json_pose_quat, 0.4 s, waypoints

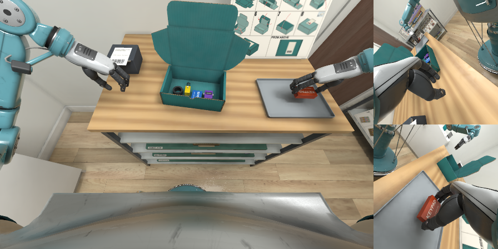R 513 -444 58, 21 -2 -98, 8 100 0, 64, tips 15 4 126, 21 83 125, 4 84 125. L 480 232 113, 9 0 -100, 1 100 0, 29, tips 15 -25 125, 21 -69 125, 4 -69 125. Base. Head 0 62. Camera 170 0 433, 47 0 -88, 0 -100 0
{"right": {"position": [0.513, -0.444, 0.058], "rotation": [0.105, 0.040, 0.994, -0.005], "gripper": 0.064, "thumb": [0.015, 0.004, 0.126], "index": [0.021, 0.083, 0.125], "middle": [0.004, 0.084, 0.125]}, "left": {"position": [0.480, 0.232, 0.113], "rotation": [0.044, 0.006, 0.999, 0.002], "gripper": 0.029, "thumb": [0.015, -0.025, 0.125], "index": [0.021, -0.069, 0.125], "middle": [0.004, -0.069, 0.125]}, "base": [0.000, 0.000, 0.000], "head": [-0.001, 1.082]}

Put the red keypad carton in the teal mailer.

{"right": {"position": [0.511, -0.391, 0.120], "rotation": [0.105, 0.045, 0.993, -0.006], "gripper": 0.049, "thumb": [0.017, 0.026, 0.125], "index": [0.020, 0.065, 0.123], "middle": [0.004, 0.079, 0.124]}, "left": {"position": [0.479, 0.232, 0.113], "thumb": [0.016, -0.025, 0.125], "index": [0.021, -0.069, 0.126], "middle": [0.004, -0.069, 0.126]}}
